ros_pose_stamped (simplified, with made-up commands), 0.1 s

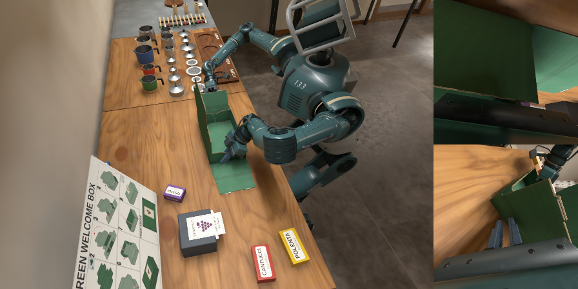R 381 -187 827, -3 84 -54, 31 52 80, 13. L 418 107 800, 56 2 -83, -3 100 1, 3. Base. Camera 574 838 1685, -12 -67 -73, -98 20 -2
right_pose: {position: {x: 0.3808, y: -0.1867, z: 0.8271}, orientation: {x: -0.134, y: -0.866, z: -0.474, w: 0.088}}
right_gripper: {position: 0.0134}
left_pose: {position: {x: 0.4179, y: 0.1075, z: 0.7997}, orientation: {x: -0.013, y: 0.956, z: 0.008, w: 0.294}}
left_gripper: {position: 0.0025}
base: {forward: 0.0000, left: 0.0000, turn_left: 0.000}

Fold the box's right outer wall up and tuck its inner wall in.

right_pose: {position: {x: 0.3815, y: -0.1865, z: 0.8259}, orientation: {x: -0.134, y: -0.866, z: -0.474, w: 0.089}}
left_pose: {position: {x: 0.4169, y: 0.1094, z: 0.7858}, orientation: {x: -0.015, y: 0.955, z: 0.020, w: 0.295}}
left_gripper: {position: 0.0004}
base: {forward: 0.0000, left: -0.0001, turn_left: 0.000}
